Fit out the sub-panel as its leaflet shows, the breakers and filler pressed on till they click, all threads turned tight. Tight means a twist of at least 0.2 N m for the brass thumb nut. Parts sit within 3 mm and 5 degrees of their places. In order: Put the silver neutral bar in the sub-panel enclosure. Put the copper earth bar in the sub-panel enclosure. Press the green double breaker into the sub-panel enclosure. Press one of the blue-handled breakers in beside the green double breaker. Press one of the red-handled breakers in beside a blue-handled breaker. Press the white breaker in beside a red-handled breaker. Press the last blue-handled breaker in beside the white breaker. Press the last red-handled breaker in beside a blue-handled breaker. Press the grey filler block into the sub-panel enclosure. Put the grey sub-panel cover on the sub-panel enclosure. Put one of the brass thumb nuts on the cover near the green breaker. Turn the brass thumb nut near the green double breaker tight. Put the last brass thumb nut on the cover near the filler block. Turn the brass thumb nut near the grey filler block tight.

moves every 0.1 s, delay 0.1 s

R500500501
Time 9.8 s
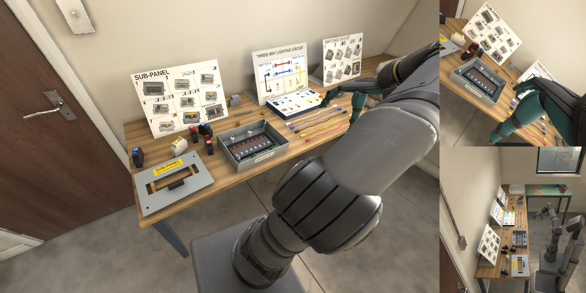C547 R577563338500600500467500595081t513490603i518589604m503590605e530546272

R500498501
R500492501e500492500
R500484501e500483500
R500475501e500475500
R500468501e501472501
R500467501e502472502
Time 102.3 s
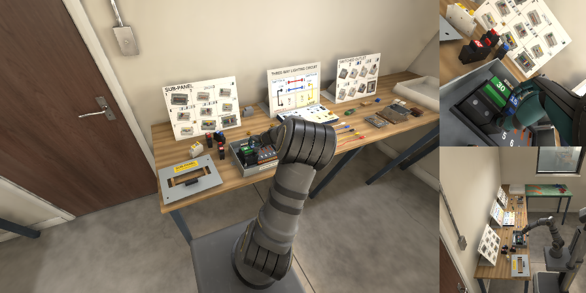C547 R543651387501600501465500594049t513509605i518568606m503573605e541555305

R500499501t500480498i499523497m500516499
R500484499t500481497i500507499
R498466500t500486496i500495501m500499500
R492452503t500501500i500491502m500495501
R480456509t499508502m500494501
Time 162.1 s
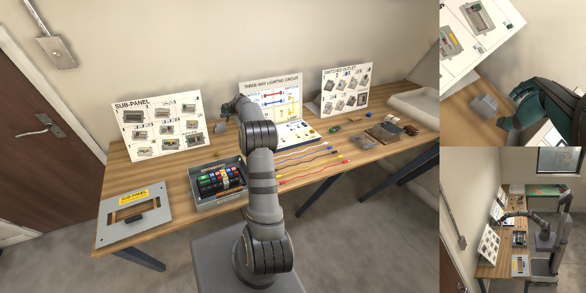C547 R508633429494598517467482593046t513510604i517568605m503568605e524570323

R480525525502500500500
R489531515
R495531507
R499521503
R500511500
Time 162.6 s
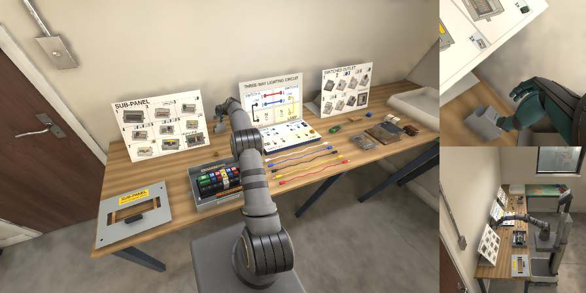C547 R499642440493598519466480592046t513510604i517568605m503568605e520584332

hold
hold
hold
R502504498500498500500
R502510497500497500500
R502519496500496500500
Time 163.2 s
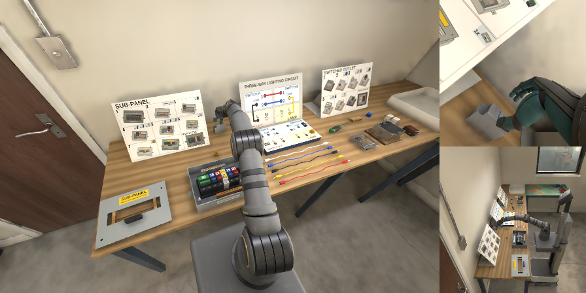C547 R499646440493598519466479592046t513510604i517568605m503568605e520585332

R501525496
R501525497
R501521498
R500513499
hold
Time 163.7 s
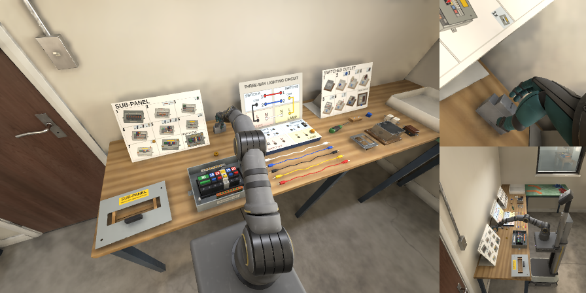C547 R500653439492598519463479591046t513510604i517568605m503568605e523588333

hold
hold
hold
Rt500506500i500495500m500495500
hold
Ri500495500m500495500
